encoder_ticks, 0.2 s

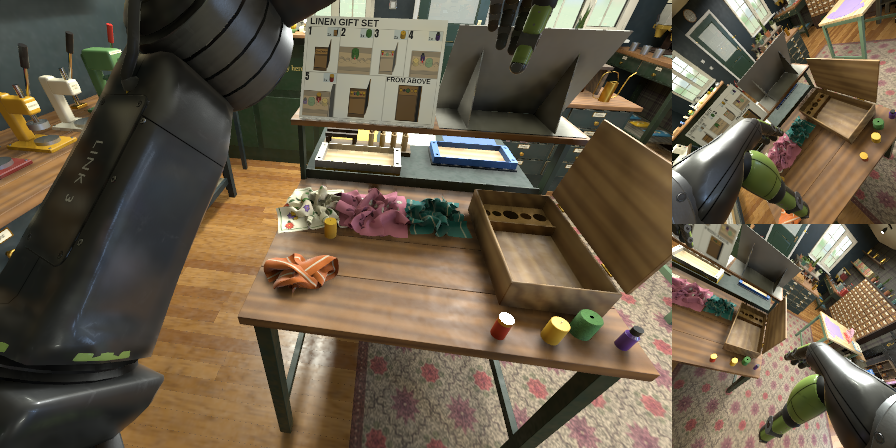R joints 152 51 -103 84 -75 97 -147, 423 -268 585, 1 0 -100, 100 0 1, 96, tips 15 -12 123, 21 106 124, 4 106 125, -13 107 122, -28 104 102. L joints 128 8 -82 52 85 -97 44, 546 65 559, 1 0 -100, -100 0 -1, 96, tips 15 12 123, 21 -106 124, 4 -106 125, -13 -107 122, -28 -104 102. Torso joints 436. Base. Head 28 38. Camera 92 67 620, 70 36 -62, 47 -88 2
3772,2625,876,3007,1196,3154,381,96,15,-12,123,21,106,124,4,106,125,-13,107,122,-28,104,102,3505,2134,1111,2644,3018,942,2549,96,15,12,123,21,-106,124,4,-106,125,-13,-107,122,-28,-104,102,436,0,0,2048,2366,2479

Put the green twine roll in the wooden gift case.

3771,2624,876,3004,1196,3155,379,96,15,-12,123,21,106,124,4,106,125,-13,107,122,-28,104,102,3504,2133,1110,2641,3018,942,2547,96,15,12,123,21,-106,124,4,-106,125,-13,-107,122,-28,-104,102,436,34,-8,2078,2365,2479
